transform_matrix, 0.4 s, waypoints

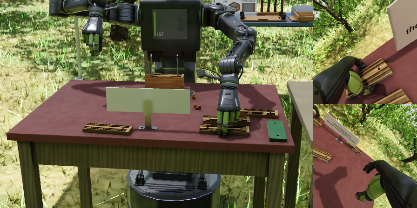R 418 -262 218, 0 0 -100, 100 0 0, 69, tips 15 5 125, 24 89 126, 6 89 126, -10 40 66, -21 39 60. L 720 262 16, 0 -3 -100, -100 0 0, 51, tips 15 -13 125, 24 -79 125, 7 -79 125, -10 -40 65, -22 -39 58. Base. Camera 2212 276 616, -93 -15 -32, -16 99 -2
right matrix: -0.004 1.000 0.003 0.418 1.000 0.004 -0.001 -0.262 -0.001 0.003 -1.000 0.218; gripper: 0.069; thumb: 0.015 0.005 0.125; index: 0.024 0.089 0.126; middle: 0.006 0.089 0.126; ring: -0.010 0.040 0.066; little: -0.021 0.039 0.060
left matrix: 0.005 -1.000 -0.002 0.720 -1.000 -0.005 -0.027 0.262 0.027 0.002 -1.000 0.016; gripper: 0.051; thumb: 0.015 -0.013 0.125; index: 0.024 -0.079 0.125; middle: 0.007 -0.079 0.125; ring: -0.010 -0.040 0.065; little: -0.022 -0.039 0.058
base: 0.000 0.000 0.000

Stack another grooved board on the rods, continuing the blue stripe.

right matrix: -0.004 1.000 0.002 0.418 1.000 0.004 -0.002 -0.262 -0.002 0.002 -1.000 0.218; gripper: 0.070; thumb: 0.015 0.004 0.125; index: 0.023 0.089 0.126; middle: 0.006 0.090 0.126; ring: -0.010 0.040 0.065
left matrix: 0.005 -1.000 -0.001 0.719 -1.000 -0.005 -0.027 0.261 0.027 0.002 -1.000 0.031; gripper: 0.035; thumb: 0.018 -0.046 0.117; index: 0.022 -0.059 0.122; middle: 0.006 -0.060 0.120; ring: -0.010 -0.040 0.061; little: -0.021 -0.040 0.055
